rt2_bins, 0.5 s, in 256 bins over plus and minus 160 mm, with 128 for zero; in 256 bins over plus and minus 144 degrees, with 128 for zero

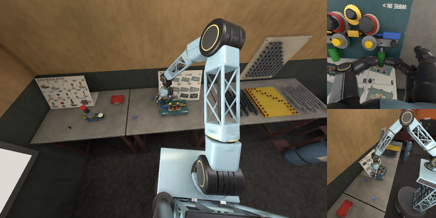R 674 228 942, -1 0 -100, -17 98 0, 10, tips 0 -18 158, 30 95 176, 0 15 160, -30 100 174. Base. Camera 11 208 1769, 56 4 -83, 7 -100 0

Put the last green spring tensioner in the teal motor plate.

0 128 127 122 129 128 128 255 128 128 128 128 128 128 128 128 128 128 128 128 128 128 128
